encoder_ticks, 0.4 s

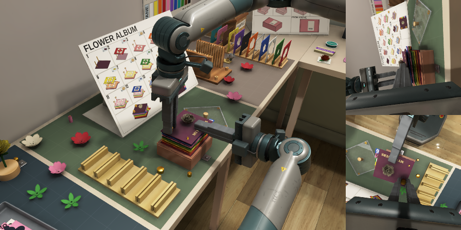R joints 95 15 -104 90 -86 77 -119, 620 -16 104, 0 0 -100, -21 98 -1, 18. L joints 29 8 -79 116 -49 -90 -21, 557 -74 98, 99 -6 -14, -14 0 -99, 0. Torso joints 696. Base. Camera 252 536 631, 44 -68 -59, -83 -56 2
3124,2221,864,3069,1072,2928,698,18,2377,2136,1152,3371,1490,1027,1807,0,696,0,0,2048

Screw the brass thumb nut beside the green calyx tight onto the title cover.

3138,2217,842,3065,1091,2912,1351,12,2376,2136,1153,3369,1498,1026,1805,0,696,0,0,2048
